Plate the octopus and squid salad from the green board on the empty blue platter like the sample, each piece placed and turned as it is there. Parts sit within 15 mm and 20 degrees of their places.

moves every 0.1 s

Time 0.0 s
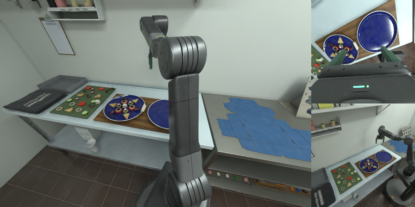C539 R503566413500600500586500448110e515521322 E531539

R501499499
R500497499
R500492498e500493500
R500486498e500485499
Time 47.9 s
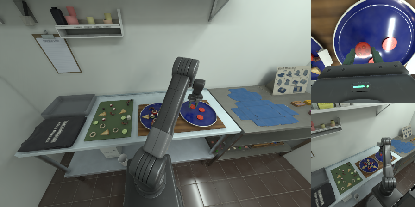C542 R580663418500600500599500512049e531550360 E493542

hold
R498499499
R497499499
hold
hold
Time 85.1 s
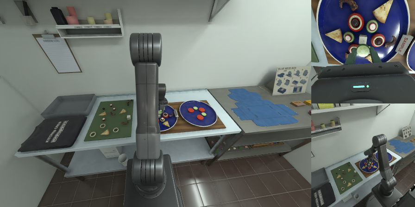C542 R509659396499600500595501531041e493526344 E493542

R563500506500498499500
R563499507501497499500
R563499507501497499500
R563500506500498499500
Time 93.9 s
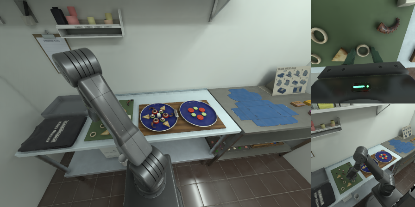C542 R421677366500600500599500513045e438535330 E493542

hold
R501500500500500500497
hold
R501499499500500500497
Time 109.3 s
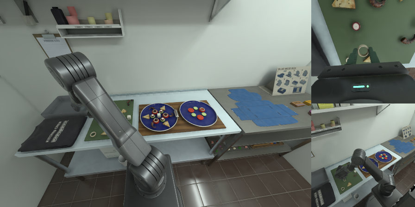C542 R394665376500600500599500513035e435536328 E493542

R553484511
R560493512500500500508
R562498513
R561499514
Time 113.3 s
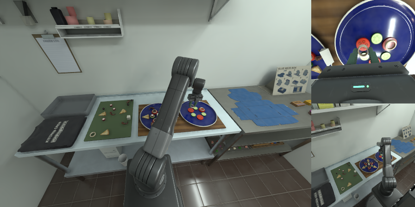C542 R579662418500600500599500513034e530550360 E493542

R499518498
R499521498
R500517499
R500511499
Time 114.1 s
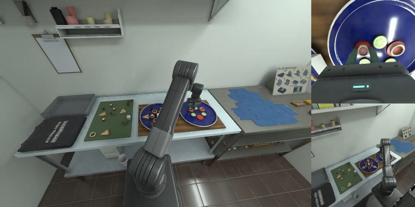C542 R579672418499600500599501513046e532555364 E493542

hold
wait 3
R499493499
R498485499500500499500
R493476497
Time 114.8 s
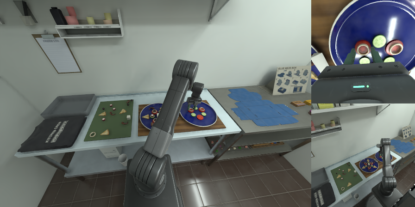C542 R579669418500600500599500513047e531553362 E493542

R484471494500500500504
R466475489
R450484484
R441492481
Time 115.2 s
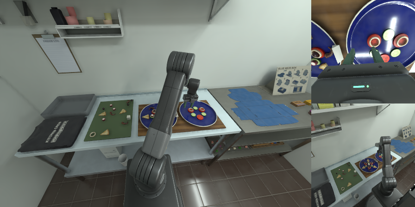C542 R565660414500600500599500513051e522542356 E493542

R439497480
R438499480
R438500481
R439500481
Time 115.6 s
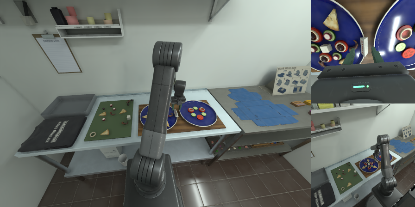C542 R538659406501600500599499513051e508532350 E493542

R439499480
R438499480
R438499480
R439500481
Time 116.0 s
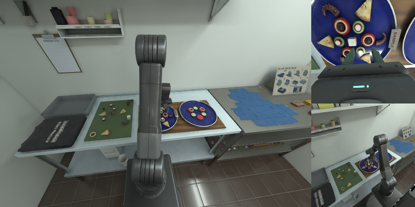C542 R511659397501600500599499513051e493526344 E493542

R439500481
R439499480
R439499481
R439500481
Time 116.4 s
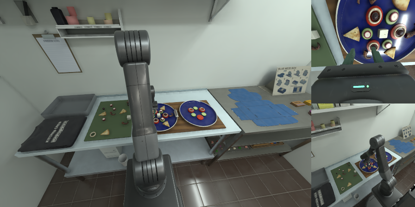C542 R484659389501600500599499513051e479523338 E493542

R438500481
R438499481
R439499482
R439500482
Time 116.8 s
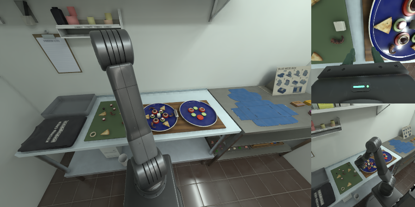C542 R457659380501600500599499513051e466523331 E493542

R438500481
R438499481
R439499482
R439500482
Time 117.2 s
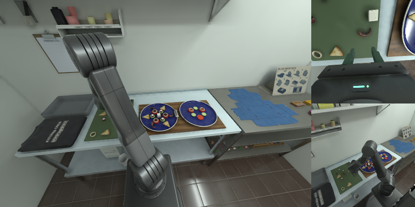C542 R430659372501600500599499513051e453524325 E493542

R438500482
R438500482
R439501481
R439504482
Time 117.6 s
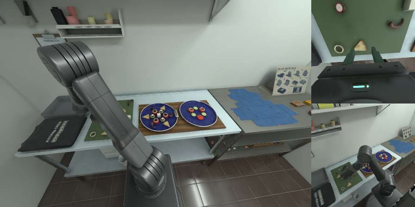C542 R403660363501600500599499513051e440529319 E493542

R441509483
R451519486
R464526489
R481526494
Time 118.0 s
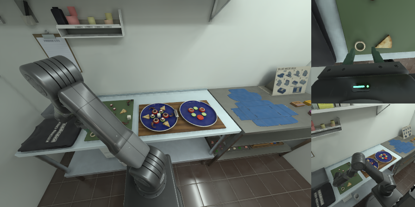C542 R382668357501600500599499513051e426538317 E493542

R494520498
R500511500
hold
hold
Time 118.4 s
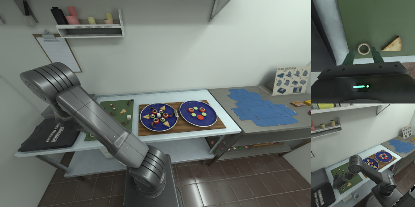C542 R380673356500600500599500513051e422542319 E493542

hold
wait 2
R503499500
hold
hold
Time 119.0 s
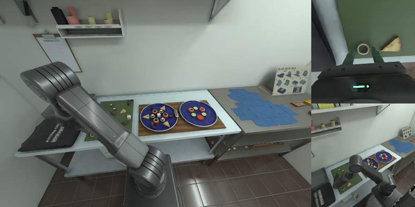C542 R380673356500600500599500513051e423541319 E493542

hold
R501504500
R502509500
R501509499
R501505499
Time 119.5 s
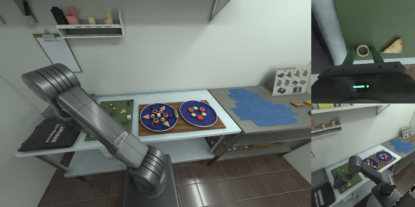C542 R380676356500600500599500513051e421543319 E493542

R501502499
hold
hold
R501500500500500500497
R501500500500500500496
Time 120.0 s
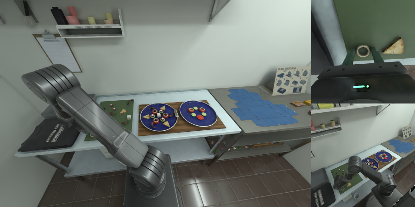C542 R380677356500600500599500513051e421543320 E493542

hold
hold
R501500500500500500497
hold
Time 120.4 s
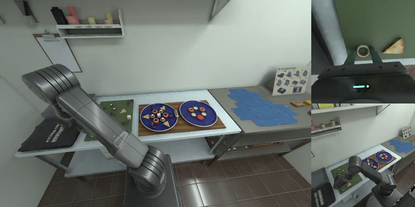C542 R380677356500600500599500513044e421544320 E493542

R501500500501500500497
hold
R501500499500500500497
hold
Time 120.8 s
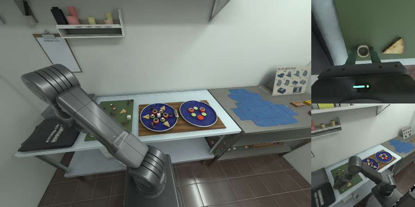C542 R380677356500600500599500513039e421543319 E493542

hold
R501500500500500500497
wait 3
R501500500500500500497
hold
hold
R501494500
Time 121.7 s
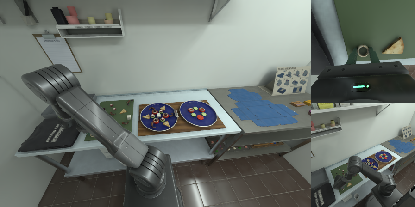C542 R380677356500600500599500513036e421543320 E493542

R502487500
R503476500500500500497
R507467500
R522466503
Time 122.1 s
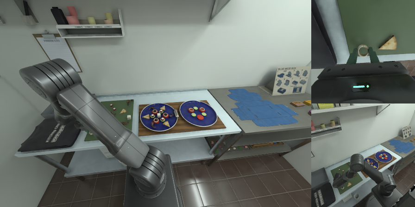C542 R382667357500600500599500513034e427538317 E493542

R539472506
R552483509
R558492511
R561497511
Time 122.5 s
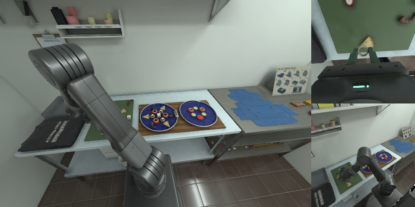C542 R402659361500600500599500513034e441528318 E493542

R562499511
R562500511
R561500511
R561499511
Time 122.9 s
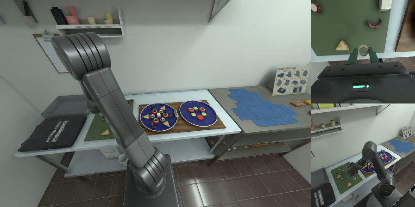C542 R429659366499600500599501513034e454523322 E493542

R562499511
R562500511
R562500511
R562500511
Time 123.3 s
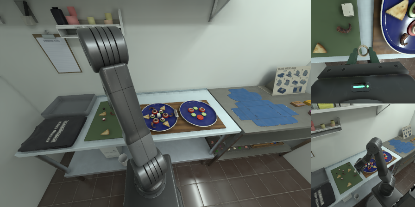C542 R456659371499600500599501513034e466520326 E493542

R561499512
R561499512
R562500511
R562500511
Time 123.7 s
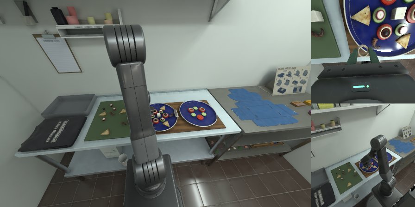C542 R483659376499600500599501513034e479520331 E493542

R562499512
R562499512
R561500512
R561500512
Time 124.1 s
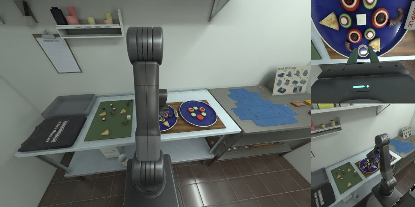C542 R510659381499600500599501513034e493521336 E493542

R562500512
R562500512
R561499512
R561499512
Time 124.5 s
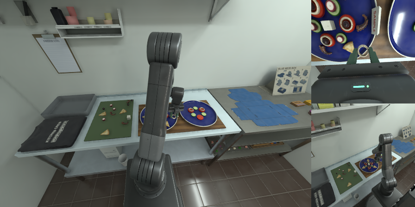C542 R537659386499600500599501513034e507526340 E493542

R562500511
R562500511
R561501512
R560502512
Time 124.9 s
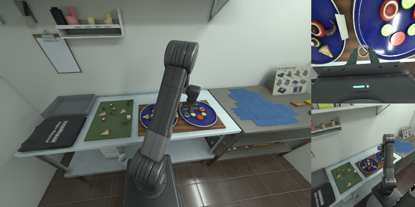C542 R565659391499600500599501513034e522533345 E493542

R558503511
R553503509
R545502507
R533501505
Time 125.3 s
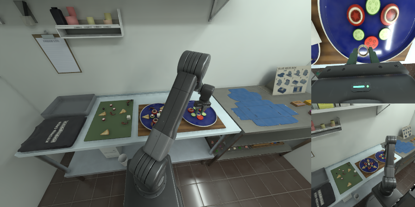C542 R588661396499600500599501513034e535542349 E493542

R521501503
R510500501
hold
R499499499
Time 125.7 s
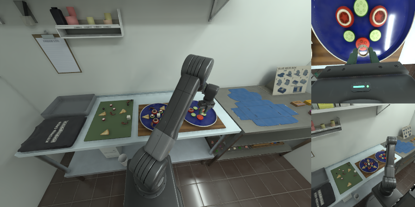C542 R594661397500600500599500513034e539545350 E493542

hold
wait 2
R498499499
R497499499
hold
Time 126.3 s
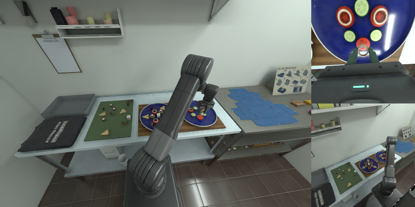C542 R594662397500600500599500513034e539545350 E493542

hold
hold
R500509499
R500519499
R499521499
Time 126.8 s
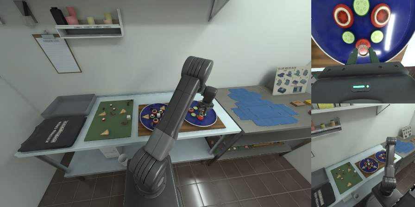C542 R594667397500600500599500513034e540547351 E493542

R499517499
R499512499
R499507499500500500513
hold
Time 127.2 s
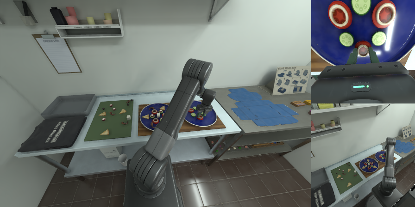C542 R594672397500600500599500513034e541550354 E493542

R499500499
hold
hold
hold
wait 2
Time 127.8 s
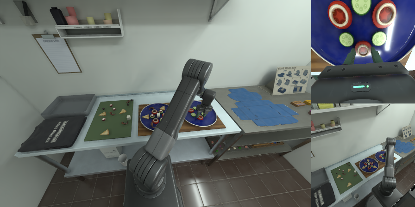C542 R594672397500600500599500513047e541550354 E493542

hold
hold
R500493499
R498485499
R492476500
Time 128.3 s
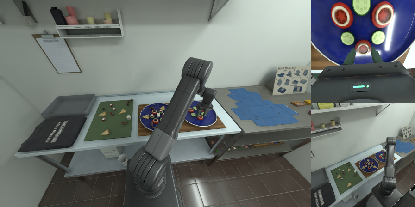C542 R593668397500600500599500513047e540549353 E493542

R483471503500500500481
R466475508
R450484512
R440492514
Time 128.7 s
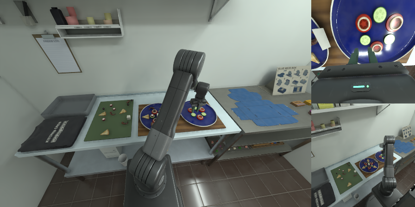C542 R576659401500600500599500513028e530540350 E493542

R438497514
R438499515
R438500515501500500500
R437500515
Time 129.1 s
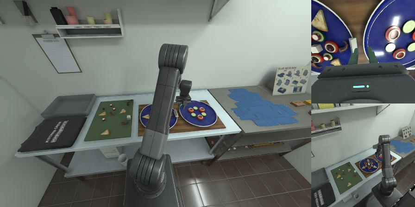C542 R549659408501600500599499513028e515536352 E493542

R437499514
R438499515
R438499515
R438499515
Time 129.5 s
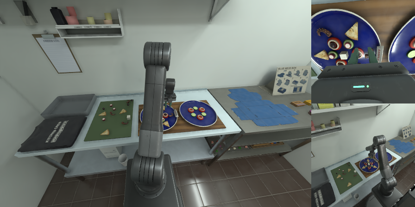C542 R525659414501600500599499513028e500534354 E493542

R438499515
R438499515
R438499515
R438500514
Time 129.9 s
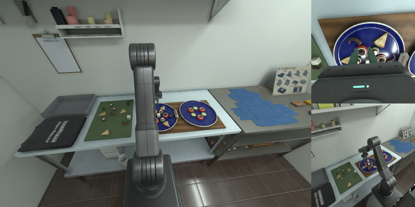C542 R494659422501600500599499513028e486535356 E493542

R438500515
R438500515
R439499515
R439499515
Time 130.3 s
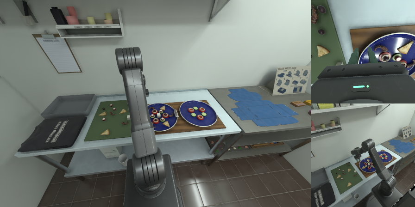C542 R466659429501600500599499513028e472540358 E493542

R439500515
R439503515
R441506514
R449513512
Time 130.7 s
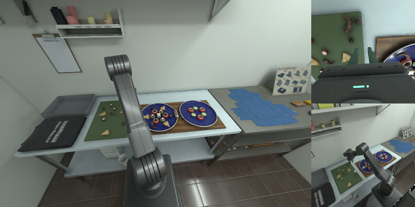C542 R439661436501600500599499513028e458548361 E493542

R460519510
R477522506
R492519501
R500510499
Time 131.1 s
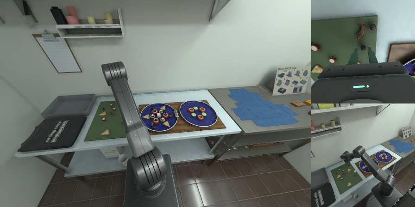C542 R430670438501600500599499513028e450557365 E493542

hold
hold
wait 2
R502499500
R503499500
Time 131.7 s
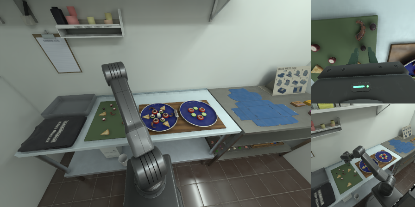C542 R431671438500600500599500513028e450557365 E493542

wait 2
R501499499
hold
R501501499
R500507499
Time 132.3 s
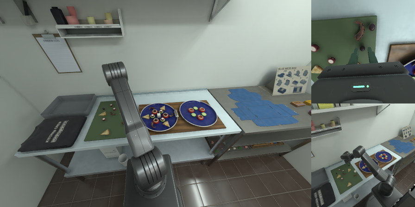C542 R431671438500600500599500513028e450557365 E493542

R500511499
R500509499
R501505499
R501502499
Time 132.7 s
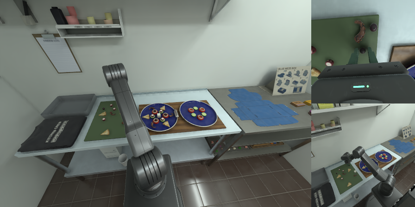C542 R431675438500600500599500513028e450560366 E493542

hold
R501499499500500500497
hold
hold
hold
